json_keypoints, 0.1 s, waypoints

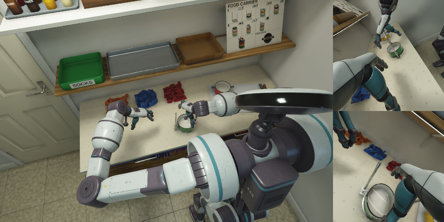R 524 83 927, -1 0 -100, 99 14 -1, 119, tips 21 -29 142, 30 145 144, 6 146 145. L 542 387 951, 0 1 -100, -25 97 1, 119, tips 21 14 152, 30 -130 154, 6 -130 154. Base. Camera -160 389 2036, 56 -14 -81, -27 -96 -2
{"right": {"points": [524.5, 83.2, 1046.6, 455.0, 73.3, 927.0, 592.5, 93.3, 926.2], "thumb": [21.2, -29.0, 142.3], "index": [29.9, 145.2, 143.9], "middle": [6.0, 145.7, 145.0]}, "left": {"points": [542.3, 386.5, 1070.8, 524.5, 454.7, 951.3, 559.4, 320.2, 950.2], "thumb": [21.4, 13.5, 151.9], "index": [29.9, -129.6, 153.6], "middle": [5.8, -130.1, 154.5]}, "base": [0.0, 0.0, 0.000]}

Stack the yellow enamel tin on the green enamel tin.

{"right": {"points": [527.3, 66.6, 1126.6, 457.8, 56.7, 1007.0, 595.3, 76.9, 1006.1], "thumb": [21.4, -28.8, 142.6], "index": [30.0, 145.9, 143.6], "middle": [6.0, 146.0, 144.1]}, "left": {"points": [543.4, 387.2, 1070.5, 524.0, 454.6, 950.9, 560.8, 320.5, 950.2], "index": [29.9, -129.5, 153.6]}}
